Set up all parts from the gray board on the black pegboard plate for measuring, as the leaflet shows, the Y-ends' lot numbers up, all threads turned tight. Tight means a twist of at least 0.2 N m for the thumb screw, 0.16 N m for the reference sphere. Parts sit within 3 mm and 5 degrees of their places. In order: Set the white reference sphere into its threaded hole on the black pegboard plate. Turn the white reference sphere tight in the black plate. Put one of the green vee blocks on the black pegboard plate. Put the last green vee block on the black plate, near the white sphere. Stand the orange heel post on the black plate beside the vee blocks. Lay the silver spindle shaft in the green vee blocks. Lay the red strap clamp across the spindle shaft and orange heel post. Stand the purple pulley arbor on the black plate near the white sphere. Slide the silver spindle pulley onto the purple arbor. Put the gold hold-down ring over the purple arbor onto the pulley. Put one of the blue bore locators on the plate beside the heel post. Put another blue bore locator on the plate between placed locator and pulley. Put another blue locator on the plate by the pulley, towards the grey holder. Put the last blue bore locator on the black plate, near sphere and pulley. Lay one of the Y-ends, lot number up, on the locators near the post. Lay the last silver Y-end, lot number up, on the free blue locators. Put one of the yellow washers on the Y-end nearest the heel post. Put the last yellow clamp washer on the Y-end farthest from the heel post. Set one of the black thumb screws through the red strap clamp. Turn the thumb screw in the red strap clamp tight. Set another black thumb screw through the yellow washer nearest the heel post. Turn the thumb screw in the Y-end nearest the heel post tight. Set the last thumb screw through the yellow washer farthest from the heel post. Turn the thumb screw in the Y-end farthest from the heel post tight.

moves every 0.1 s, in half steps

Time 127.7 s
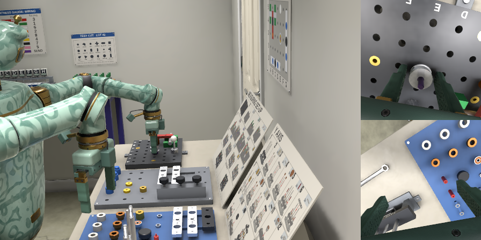C516 R442612487500600500532500595110e392563435 L464647667500600500503500600044e397583693

hold
L498494499
L498480499
L500464500
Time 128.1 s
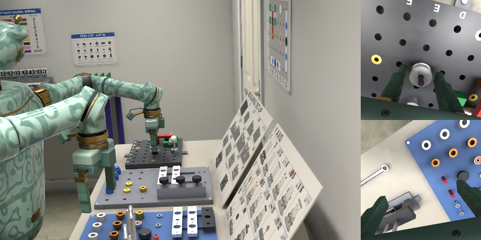C516 R442612487500600500532500595110e392563435 L464646667500600500503500600044e397583693

L499446497
L498438487500500500489
L496458453e516484496
L493484414
